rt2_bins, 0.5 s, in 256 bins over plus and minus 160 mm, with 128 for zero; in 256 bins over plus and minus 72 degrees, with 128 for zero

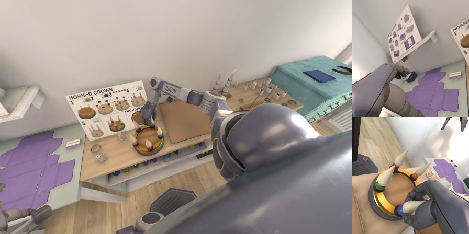R 522 -179 111, 0 -1 -100, -30 95 -1, 20, tips 14 29 124, 24 64 125, 6 63 125, -10 42 57, -22 41 51. L 400 329 264, 54 17 -83, -79 -24 -56, 96, tips 15 12 123, 21 -106 124, 4 -106 125, -13 -107 122, -28 -104 102. Base. Head -37 52. Camera 94 -45 696, 50 -37 -78, -60 -80 0

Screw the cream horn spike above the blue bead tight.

0 128 128 128 128 129 34 241 129 129 127 128 128 128 128 128 127 127 129 127 128 129 127 128 128 128 128 128 128 0 128 128 128 128 128 128 128 128 128 128 128 128 128 128 128 128 128 128 128 128
